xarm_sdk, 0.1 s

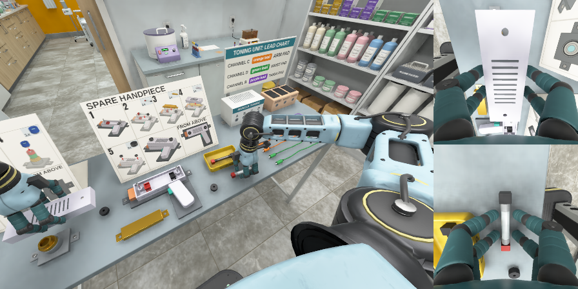R 390 -310 15, 0 1 -100, -100 10 0, 19, tips 18 -18 131, 19 18 131, -19 17 131, -19 -17 131. L 472 244 122, 0 0 -100, 100 0 0, 52, tips 19 33 131, 19 -35 131, -19 -35 131, -19 33 131. Base. Camera 124 -40 535, 61 -34 -72, -49 -87 0
right.set_servo_cartesian([389.8, -310.2, 15.2, 179.8, 0.3, -95.5])
right.set_gripper_position(146)
right.move_thumb(18.5, -17.5, 130.9)
right.move_index(18.6, 17.8, 130.8)
right.move_middle(-18.6, 17.5, 130.7)
right.move_ring(-18.6, -17.5, 131.0)
left.set_servo_cartesian([472.3, 244.2, 121.9, -180.0, 0.1, 90.2])
left.set_gripper_position(399)
left.move_thumb(18.6, 33.2, 130.6)
left.move_index(18.6, -35.4, 131.0)
left.move_middle(-18.6, -35.2, 130.9)
left.move_ring(-18.6, 33.3, 130.6)
base.move(0.0, 0.0, 0.0)

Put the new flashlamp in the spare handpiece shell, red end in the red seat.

right.set_servo_cartesian([389.9, -310.1, 15.3, 179.9, 0.3, -95.5])
right.set_gripper_position(138)
right.move_thumb(18.5, -15.1, 130.9)
right.move_index(18.6, 15.9, 130.8)
right.move_middle(-18.6, 15.5, 130.6)
right.move_ring(-18.6, -15.0, 130.9)
left.set_servo_cartesian([472.3, 244.3, 122.1, -180.0, 0.1, 90.2])
left.set_gripper_position(286)
left.move_thumb(18.7, 21.3, 128.5)
left.move_index(20.6, -14.4, 127.0)
left.move_middle(-16.6, -14.2, 126.9)
left.move_ring(-16.6, 13.3, 125.6)
base.move(0.1, -0.1, 0.0)
